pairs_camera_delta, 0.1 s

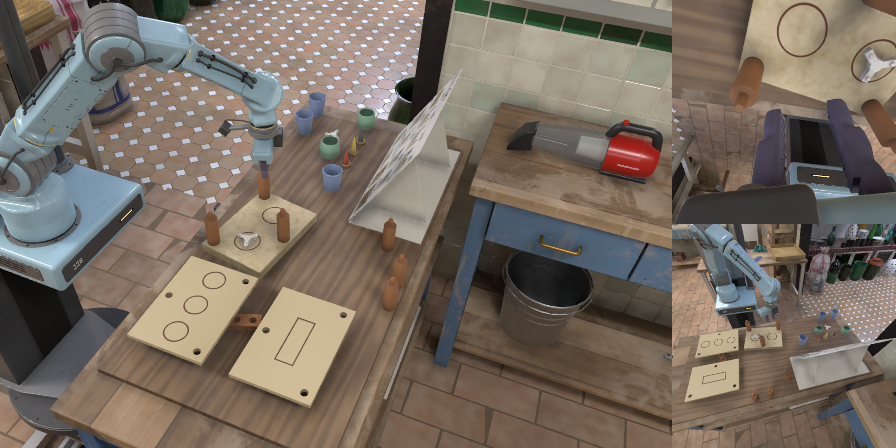R -167 -143 1422, -3 73 68, 3 68 -73, 30. Base. Camera 1049, 4 -73 -68

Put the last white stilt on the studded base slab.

position x=+0 y=+0 z=+1 rotation rx=-0.1 ry=+0.0 rz=+0.0 | base forward=+0 left=+50 turn_left=+0.0
